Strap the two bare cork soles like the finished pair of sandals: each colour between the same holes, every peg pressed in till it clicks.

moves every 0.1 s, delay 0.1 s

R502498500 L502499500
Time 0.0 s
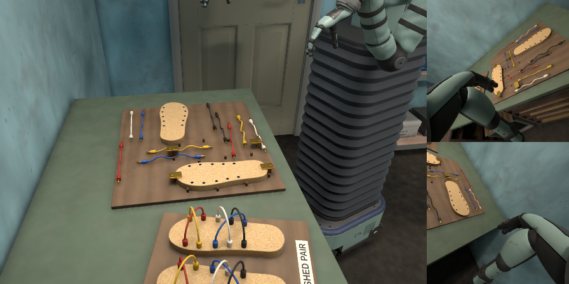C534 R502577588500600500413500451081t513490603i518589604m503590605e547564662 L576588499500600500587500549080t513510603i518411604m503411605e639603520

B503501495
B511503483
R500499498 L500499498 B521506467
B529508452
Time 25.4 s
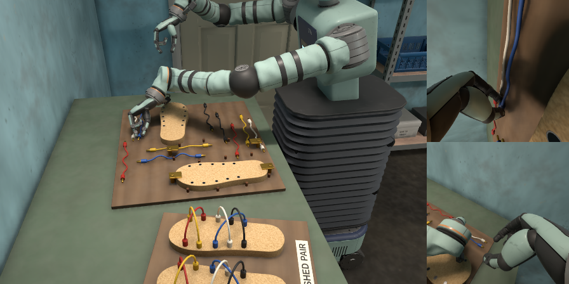C534 R459606545509589455402500480015t513520604i513558605m505537563e508598630 L441654489508574433598508520000t504468603i513452606m506462553e522606483

hold
hold
L503501498t504489497
L503498498t505489497i503517494
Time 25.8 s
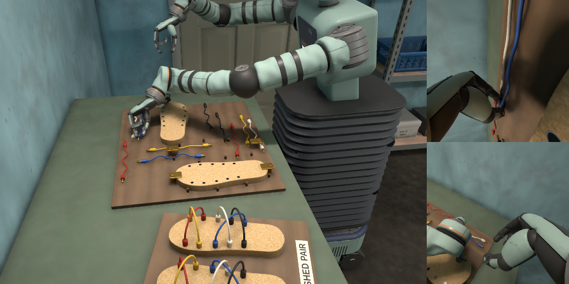C534 R459606545509589455402500480015t513520604i513558605m505537563e508598630 L441654489508574433598508520000t504468603i513452606m506462553e522606483

L503494498t505490497i503516494
L503489499i502514495
L502488499t508493499i501509497
L502490500t508495500i500506498m500500501e498493501
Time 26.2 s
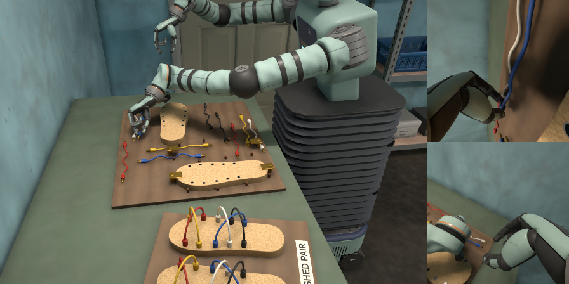C534 R459606545509589455402500480015t513520604i513558605m505537563e508598630 L441651488508574434598507520000t503469603i514454606m506462553e522605481

Lt508495500m500501502
L502496500m500501503
Lt504492498
hold
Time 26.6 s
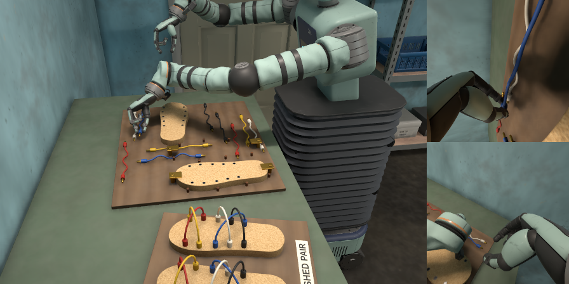C534 R459606545509589455402500480015t513520604i513558605m505537563e508598631 L441649488508574433598507520001t509472605i514453606m506463556e522603481

hold
L502496500
L501493500
L501489502502500501500
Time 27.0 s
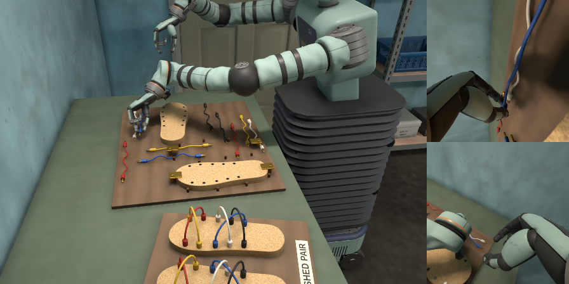C534 R459606545509589455402500480015t513520604i513558605m505537563e508598631 L441648488508574433598507520001t509471605i514453606m505463556e522603481

L501483504504499502500
L501477506507499503500
L501473507510498504500
L500470509513498505500
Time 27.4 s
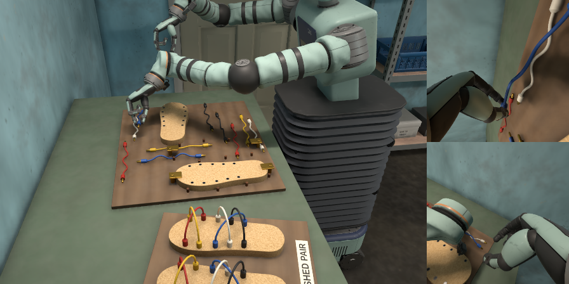C534 R459606545509589455402500480015t513520604i513558605m505537563e508598631 L440639491506581442597509523001t509471605i514453606m505463556e522599478

L500469510514498505500
L501469509515497506500
L503471509516497507500
L507474506516498507500e504492484
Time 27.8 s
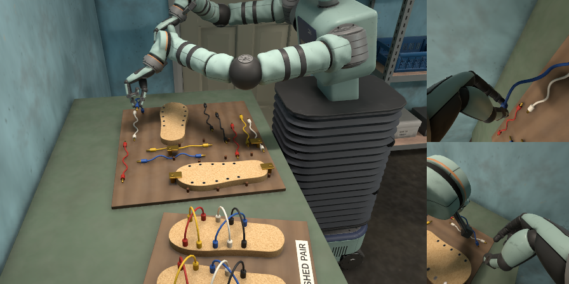C534 R459606545509589455402500480015t513520604i513558605m505537563e508598631 L440627496499593462595512529001t509471605i514453606m505463556e522595473

L512477503516498507500e507494478
L519481499516498508500t502491498m500500501
R502499498 L524485495516498508500t502490497i501509497m500499500
R502503493 L529489492515498508500t502489497m500500499
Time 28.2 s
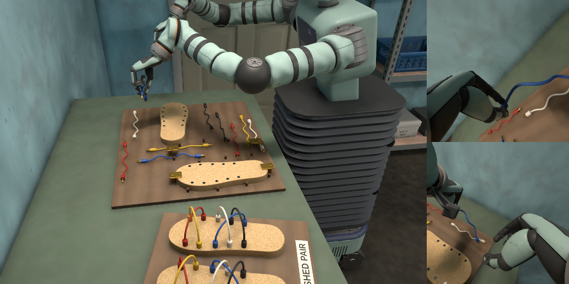C534 R459606545509589455402500480015t513520604i513558605m505537563e507599630 L447619497488598486592516535001t508471605i514453606m505463556e527594460

R503507487 L531491491515498508500t502488496i502511496m500500498
R504511478 L531492491515498508500t501488496i502512496m500500498
R504515472 L531492491514499508500
R505517469 L528493492512499507500m500499498
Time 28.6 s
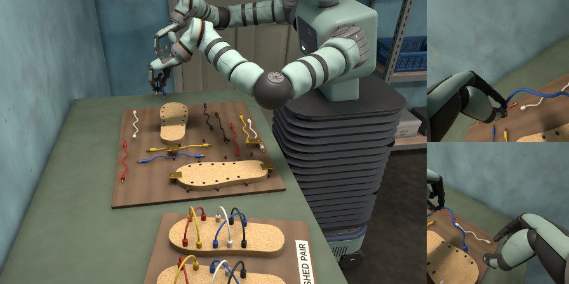C534 R460611535509589455402500480015t513520604i513558605m505537563e506601624 L460615494475596507589520541000t506470604i514453606m506463554e539597444

R505518469 L523495494510499505500t504489497
R505516472 L516496496508500504500
R505514476 L511497498505500503500
R503509484 L507498500t505492498i501509497
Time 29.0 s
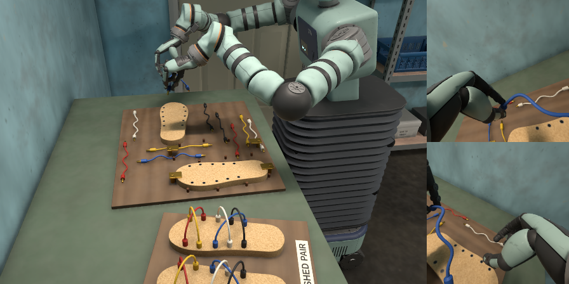C534 R462619522509589455402500480015t513520604i513559605m505537563e506605613 L467614492468593519587521544000t505470604i514454606m506462553e547598437

R502504492 L503498501501500500500t506494499i501507498m500501501
R502501497 L501498501m500501502
Lm500501503
hold
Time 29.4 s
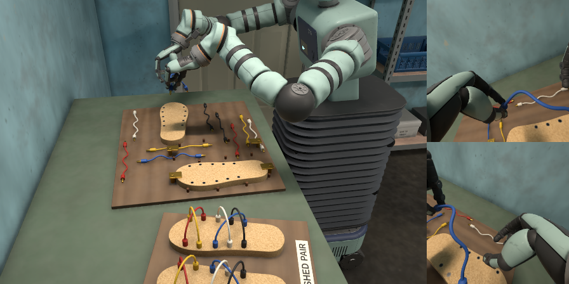C534 R462621520509589455402500480015t513520604i513559605m505537563e506605611 L468614492468593520587521544001t507471604i513453606m506463554e547598437

hold
hold
hold
R501498502 L501498502
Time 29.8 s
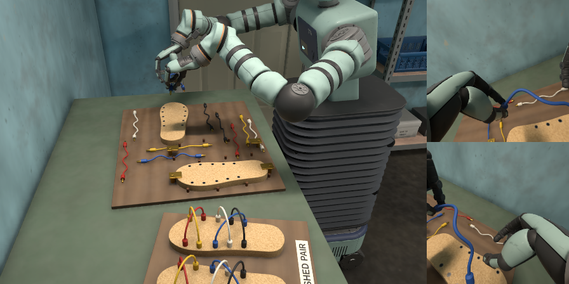C534 R462621520509589455402500480015t513520604i513559605m505537563e506605611 L468614492468593520587521544001t508471605i514453606m506463556e547598437

hold
hold
L501498501
hold
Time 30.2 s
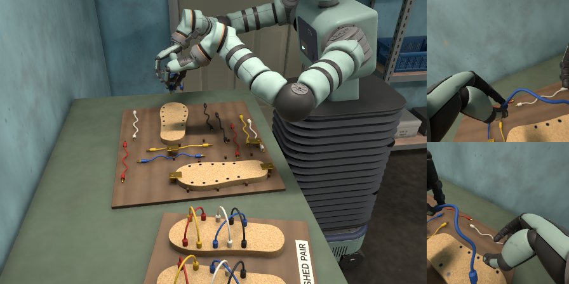C534 R462621520509589455402500480015t513520604i513559605m505537563e506605611 L468614492468593520587521544001t508471605i514453606m506463556e547598437

hold
L501498501
hold
hold
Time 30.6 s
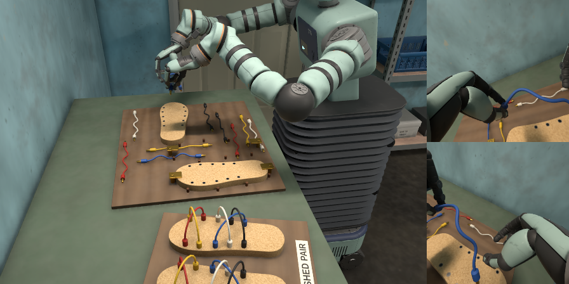C534 R462621520509589455402500480015t513520604i513559605m505537563e506605611 L468614492468593520587521544001t508471605i514453606m506463556e547598437

hold
hold
hold
hold
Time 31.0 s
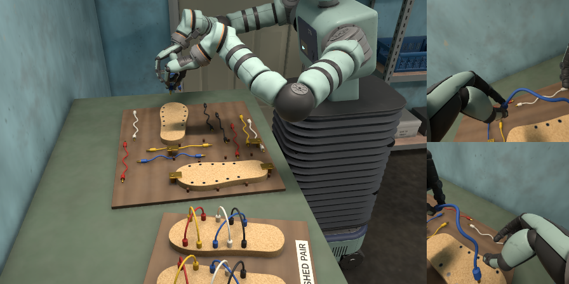C534 R462621520509589455402500480015t513520604i513559605m505537563e506605611 L468614492468593520587521544001t508471605i514453606m506463556e547598437

hold
hold
R504498502502499498500
R506498502504498496500
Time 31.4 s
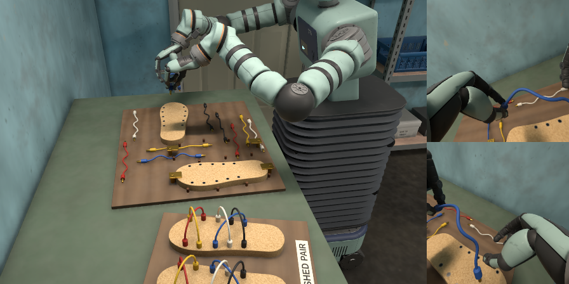C534 R462621520510589456402501480015t513520604i513559605m505537563e506605611 L468614492468593520587521544001t508471605i514453606m506463556e547598437

R509498503507496494500
R512499503510495492500
R513503502509495492500
R512507500507496493500
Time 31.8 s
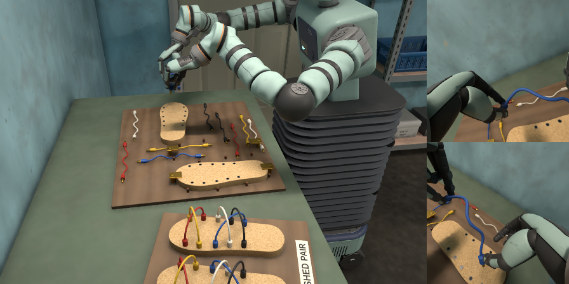C534 R466621521521592467404513475015t513520604i513559605m505537563e506601609 L468614492468593520587521544001t508471605i514453606m506463556e547598437

R509510499505498496500
R506510498502499499500t500502500i500498500
R504507498t500504500i500496500
R502502500
